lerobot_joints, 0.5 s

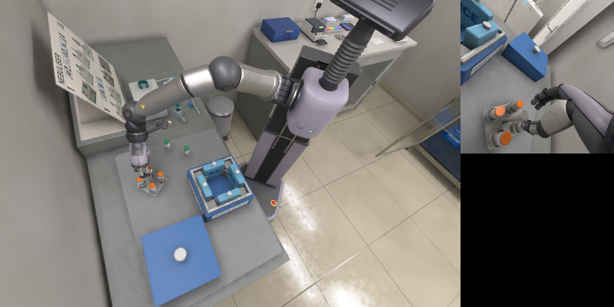R joints 130 30 -46 71 -114 63 70, 467 -495 131, -1 0 -100, 91 41 0, 30, tips 12 18 104, 20 60 105, 6 61 105, -8 33 55. Torso joints 824. Base. Camera 738 -199 806, -55 -5 -83, -31 94 15
{"j1.pos": 129.6, "j2.pos": 30.4, "j3.pos": -46.0, "j4.pos": 71.5, "j5.pos": -114.4, "j6.pos": 62.8, "j7.pos": 69.7, "grip.pos": 37, "thumb_x.pos": 12.1, "thumb_y.pos": 17.7, "thumb_z.pos": 104.5, "index_x.pos": 19.8, "index_y.pos": 59.9, "index_z.pos": 104.8, "middle_x.pos": 5.6, "middle_y.pos": 60.6, "middle_z.pos": 105.2, "ring_x.pos": -8.1, "ring_y.pos": 33.5, "ring_z.pos": 54.9, "t1.pos": 824.3, "forward.pos": 0.0, "left.pos": 0.0, "turn_left.pos": 0.0}

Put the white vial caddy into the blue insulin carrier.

{"j1.pos": 128.2, "j2.pos": 32.3, "j3.pos": -43.3, "j4.pos": 71.6, "j5.pos": -114.2, "j6.pos": 59.6, "j7.pos": 68.1, "grip.pos": 37, "thumb_x.pos": 12.2, "thumb_y.pos": 18.1, "thumb_z.pos": 104.6, "index_x.pos": 19.8, "index_y.pos": 60.0, "index_z.pos": 104.8, "middle_x.pos": 5.5, "middle_y.pos": 60.1, "middle_z.pos": 105.1, "ring_x.pos": -8.1, "ring_y.pos": 33.9, "ring_z.pos": 54.3, "t1.pos": 823.6, "forward.pos": -0.1, "left.pos": 0.0, "turn_left.pos": 0.0}
